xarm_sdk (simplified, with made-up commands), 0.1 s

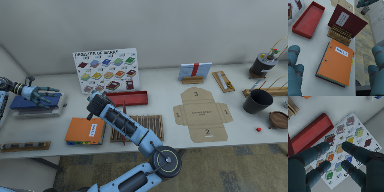R 539 -154 267, 61 32 -72, 22 81 54, 18, tips 18 -17 131, 19 17 131, -19 17 131, -19 -17 131. L 553 117 240, -1 -87 -49, -87 -24 43, 112, tips 19 66 131, 19 -66 131, -19 -66 131, -19 66 131. Base. Camera 106 -427 909, 58 6 -81, 6 -100 -3
right.set_servo_cartesian([539.2, -154.4, 267.3, 142.9, 25.4, 147.2])
right.set_gripper_position(137)
right.move_thumb(18.5, -17.4, 131.2)
right.move_index(18.6, 16.8, 130.6)
right.move_middle(-18.6, 16.7, 131.2)
right.move_ring(-18.6, -17.0, 130.8)
left.set_servo_cartesian([552.5, 117.1, 240.2, 138.6, -49.1, -41.1])
left.set_gripper_position(850)
left.move_thumb(18.5, 66.1, 131.0)
left.move_index(18.6, -66.1, 131.0)
left.move_middle(-18.6, -66.1, 131.0)
left.move_ring(-18.6, 66.1, 131.0)
base.move(0.0, 0.0, 0.0)

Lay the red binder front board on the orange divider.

right.set_servo_cartesian([528.6, -182.5, 265.4, 153.9, 21.0, 158.8])
right.set_gripper_position(140)
right.move_thumb(18.5, -17.6, 130.7)
right.move_index(18.6, 16.9, 130.6)
right.move_middle(-18.6, 16.6, 131.3)
right.move_ring(-18.6, -17.2, 130.9)
left.set_servo_cartesian([552.5, 117.2, 240.2, 138.6, -49.1, -41.1])
base.move(0.1, -0.2, 0.0)
